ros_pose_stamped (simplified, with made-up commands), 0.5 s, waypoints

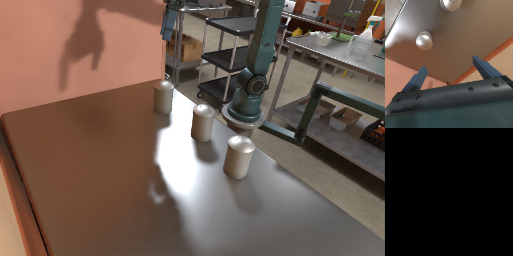R 330 -155 285, 28 -3 -96, 71 68 18, 110. Camera 892 314 496, -69 -43 -58, -58 81 10
pose: {position: {x: 0.3305, y: -0.1552, z: 0.2855}, orientation: {x: 0.400, y: 0.905, z: 0.042, w: 0.137}}
gripper: {position: 0.1100}

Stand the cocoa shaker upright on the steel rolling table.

pose: {position: {x: 0.3032, y: -0.1732, z: 0.2406}, orientation: {x: 0.673, y: 0.725, z: 0.103, w: 0.107}}
